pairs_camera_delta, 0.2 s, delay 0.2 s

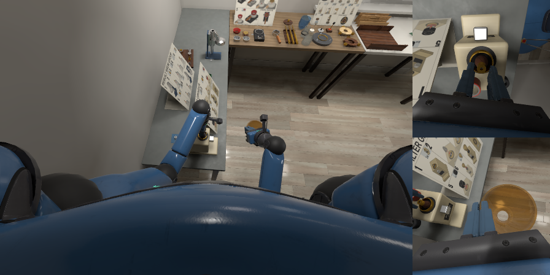R 212 -41 767, -19 -32 93, 97 -24 11, 4. L -21 -34 857, 0 42 91, -29 87 -40, 27. Base. Camera 988, 0 -42 -91

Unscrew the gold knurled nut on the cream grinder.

R: position x=+0 y=+0 z=+0 grip=-1 | L: position x=+0 y=+2 z=+2 rotation rx=+0.0 ry=+20.4 rz=+44.0
